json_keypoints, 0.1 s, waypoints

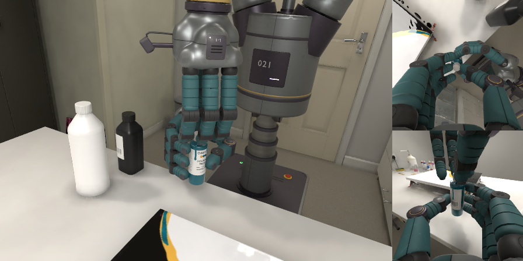R 804 3 869, 90 42 -8, 42 -91 2, 31, tips 0 -31 231, 37 27 234, 0 28 234, -37 28 234. L 810 6 953, 0 0 -100, -76 -65 0, 18, tips 0 21 231, 37 -17 233, 0 -25 235, -37 -17 233. Camera 1301 235 1199, -82 -39 -42, -46 89 6
{"right": {"points": [695.9, -46.8, 878.9, 793.7, 26.5, 868.7, 815.2, -19.7, 869.5], "thumb": [0.0, -31.2, 231.0], "index": [36.8, 27.4, 234.5], "middle": [0.0, 28.1, 234.1], "ring": [-36.8, 28.3, 233.9]}, "left": {"points": [810.2, 6.1, 1073.1, 795.6, -6.9, 953.1, 825.0, 18.0, 953.0], "thumb": [0.0, 21.4, 230.8], "index": [36.8, -16.6, 232.7], "middle": [0.0, -25.4, 234.7], "ring": [-36.8, -16.9, 232.8]}}

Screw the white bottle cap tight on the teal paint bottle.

{"right": {"points": [695.1, -46.7, 877.8, 796.4, 19.6, 869.0, 811.4, -13.2, 869.3], "thumb": [0.0, -8.0, 221.9], "index": [36.9, 15.6, 230.0], "middle": [0.0, 12.3, 228.2], "ring": [-36.9, 15.6, 229.7]}, "left": {"points": [808.3, 5.8, 1073.2, 800.1, -1.8, 953.2, 818.3, 11.8, 953.2], "thumb": [0.0, 5.5, 223.8], "index": [36.9, -11.8, 231.1], "middle": [0.0, -12.8, 230.2], "ring": [-36.9, -12.5, 230.8]}}
